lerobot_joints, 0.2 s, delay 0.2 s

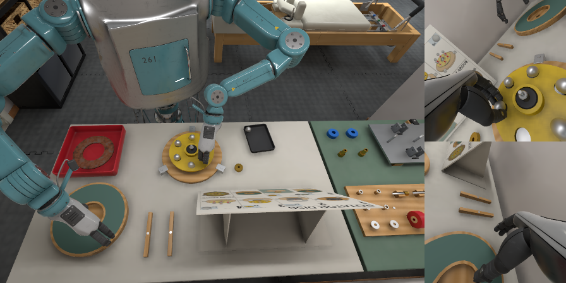R joints 70 61 -76 89 79 -51 -2, 536 -335 88, -9 -5 -99, 87 49 -10, 89, tips 15 -5 124, 21 99 126, 4 99 125. L joints 84 31 -108 118 32 -60 75, 425 40 62, 0 0 -100, -86 51 0, 18, tips 15 -29 124, 24 -62 125, 7 -63 125. Torso joints 346. Base. Camera 789 -115 736, -50 25 -83, 40 92 3
{"right_j1.pos": 70.2, "right_j2.pos": 60.7, "right_j3.pos": -75.6, "right_j4.pos": 88.7, "right_j5.pos": 79.3, "right_j6.pos": -50.8, "right_j7.pos": -2.5, "right_grip.pos": 93, "right_thumb_x.pos": 15.1, "right_thumb_y.pos": -5.2, "right_thumb_z.pos": 124.4, "right_index_x.pos": 21.1, "right_index_y.pos": 99.1, "right_index_z.pos": 125.7, "right_middle_x.pos": 4.1, "right_middle_y.pos": 98.7, "right_middle_z.pos": 125.1, "left_j1.pos": 84.0, "left_j2.pos": 31.1, "left_j3.pos": -107.6, "left_j4.pos": 117.5, "left_j5.pos": 32.4, "left_j6.pos": -59.5, "left_j7.pos": 75.4, "left_grip.pos": 19, "left_thumb_x.pos": 15.2, "left_thumb_y.pos": -29.5, "left_thumb_z.pos": 124.3, "left_index_x.pos": 23.7, "left_index_y.pos": -61.7, "left_index_z.pos": 125.4, "left_middle_x.pos": 6.7, "left_middle_y.pos": -62.9, "left_middle_z.pos": 125.2, "t1.pos": 346.3, "forward.pos": 0.0, "left.pos": 0.0, "turn_left.pos": 0.0}

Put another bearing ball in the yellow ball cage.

{"right_j1.pos": 70.0, "right_j2.pos": 60.6, "right_j3.pos": -75.7, "right_j4.pos": 88.5, "right_j5.pos": 79.2, "right_j6.pos": -50.6, "right_j7.pos": -2.5, "right_grip.pos": 93, "right_thumb_x.pos": 15.2, "right_thumb_y.pos": -5.1, "right_thumb_z.pos": 124.5, "right_index_x.pos": 21.1, "right_index_y.pos": 99.0, "right_index_z.pos": 125.7, "right_middle_x.pos": 4.1, "right_middle_y.pos": 99.1, "right_middle_z.pos": 125.9, "left_j1.pos": 92.0, "left_j2.pos": 26.6, "left_j3.pos": -116.3, "left_j4.pos": 106.5, "left_j5.pos": 49.8, "left_j6.pos": -33.2, "left_j7.pos": 45.5, "left_grip.pos": 3, "left_thumb_x.pos": 15.9, "left_thumb_y.pos": -39.2, "left_thumb_z.pos": 121.7, "left_index_x.pos": 22.9, "left_index_y.pos": -57.3, "left_index_z.pos": 124.2, "left_middle_x.pos": 6.4, "left_middle_y.pos": -58.0, "left_middle_z.pos": 123.5, "t1.pos": 348.2, "forward.pos": 0.0, "left.pos": 0.2, "turn_left.pos": 0.0}
